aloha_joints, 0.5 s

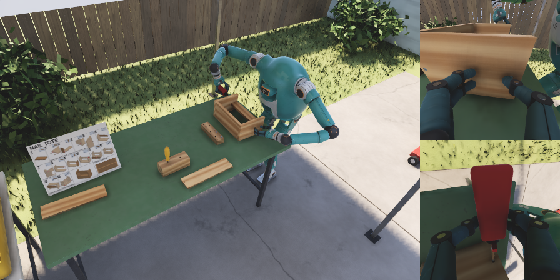R joints 29 87 -13 124 105 -94 -134, 294 -332 71, -33 18 -92, -94 3 34, 35, tips 0 -23 143, 12 28 147, -12 29 147. L joints 12 67 -12 117 136 -51 -1, 350 169 73, 8 -96 -25, -100 -7 -4, 46, tips 0 30 144, 12 -33 146, -12 -33 146. Torso joints 422. Base. Camera 1548 1187 1359, -44 -58 -68, -82 56 5
[0.208, 1.163, -0.213, 2.037, 2.369, -0.898, -0.020, 0.37, 0.000, 0.030, 0.144, 0.012, -0.033, 0.146, -0.012, -0.033, 0.146, 0.509, 1.522, -0.219, 2.157, 1.827, -1.645, -2.332, 0.27, 0.000, -0.023, 0.143, 0.012, 0.028, 0.147, -0.012, 0.029, 0.147, 0.422, 0.000, 0.000, 0.000]

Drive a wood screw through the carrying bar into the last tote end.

[0.205, 1.154, -0.229, 2.066, 2.350, -0.851, -0.003, 0.46, 0.000, 0.043, 0.148, 0.012, -0.034, 0.146, -0.012, -0.033, 0.146, 0.536, 1.500, -0.237, 2.164, 1.839, -1.649, -2.308, 0.16, 0.000, 0.014, 0.123, 0.012, -0.006, 0.133, -0.012, -0.008, 0.132, 0.422, 0.000, 0.000, 0.000]
